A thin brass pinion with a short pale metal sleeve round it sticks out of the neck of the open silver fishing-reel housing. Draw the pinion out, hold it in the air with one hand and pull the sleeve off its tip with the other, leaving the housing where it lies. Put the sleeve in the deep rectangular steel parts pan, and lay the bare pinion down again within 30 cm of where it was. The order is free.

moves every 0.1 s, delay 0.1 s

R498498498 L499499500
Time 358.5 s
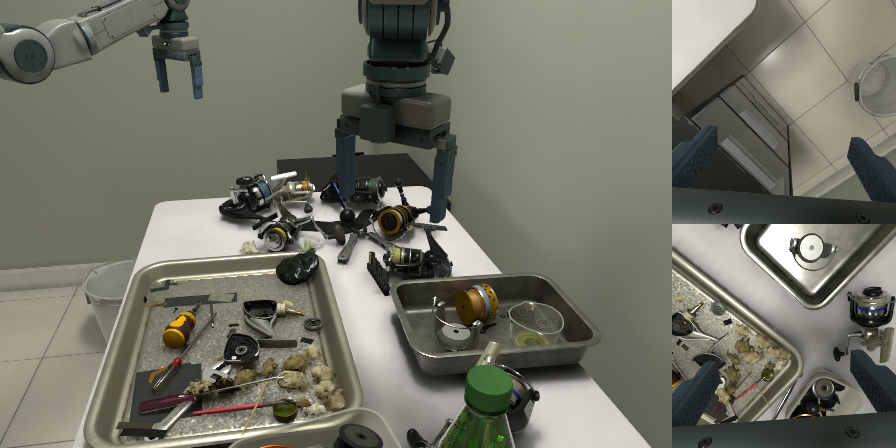C526 R516565395500600500581500441110e499458321 L409571574500600500419500559110e357537503

hold
R499499498
R500500497500501499500
R500502495501503499500
R500504494501504499500
R501507492501506499500
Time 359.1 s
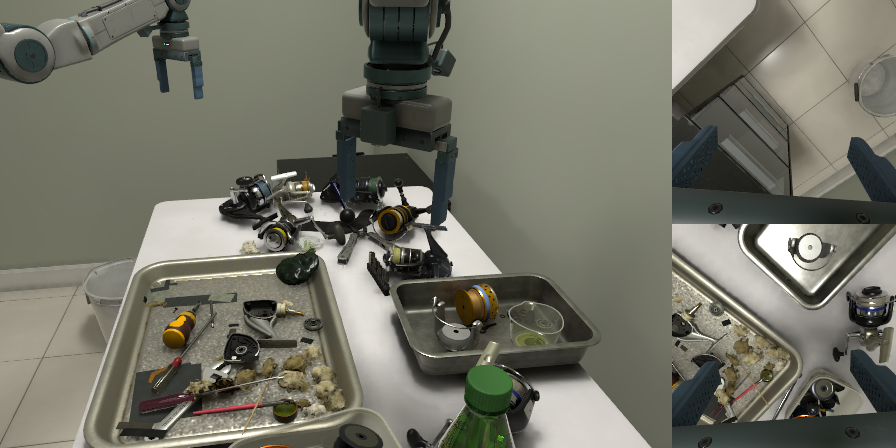C526 R516565394500600500580500441110e499460320 L410571574500600500419500559110e357537503

R502510491501506498500e493522488
R501513491501508498500e488534482
R500515492502509497500e485544480
R499517492502510497500e483549481
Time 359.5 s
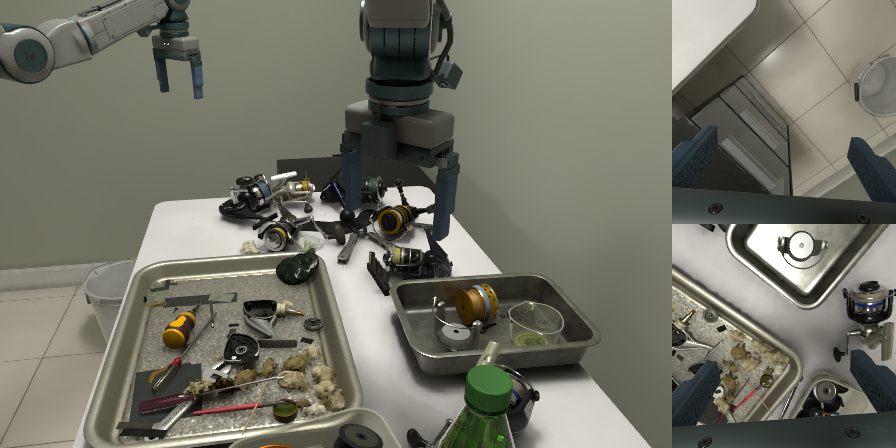C526 R517569392502600501576500435110e496469315 L410571574500600500419500559110e357537503

R497520493502511497500e480555482 L498498499
R496523495502512498500
R494526498502513498500
R492528500501514498500
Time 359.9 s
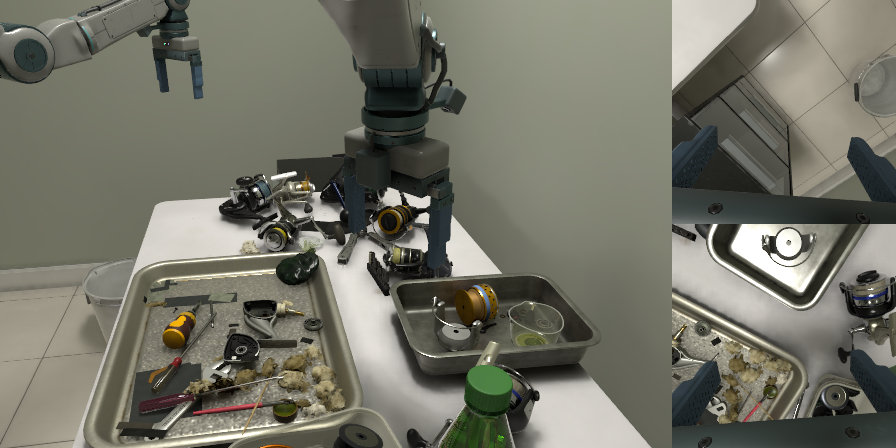C526 R517576390505600503567499426110e490484309 L409571574500600500419500559110e357537503

R489530504501515498500
R486530508501515499500
R483530512501516499500
R480530516501516500500
